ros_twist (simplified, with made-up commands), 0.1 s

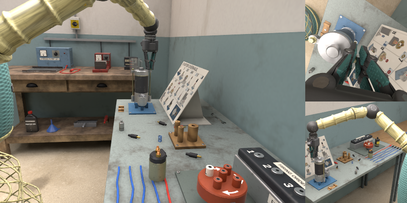R 871 -42 245, 0 0 -100, 97 -23 0, 9. Base. Camera 242 -1065 392, 52 81 -29, 85 -53 3

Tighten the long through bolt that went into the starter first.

twist: {linear: {x: 0.017, y: -0.011, z: -0.001}, angular: {x: -0.01, y: 0.03, z: -2.02}}
gripper: {position: 0.000}
cmd_vel: {linear: {x: 0.000, y: 0.000}, angular: {z: 0.00}}
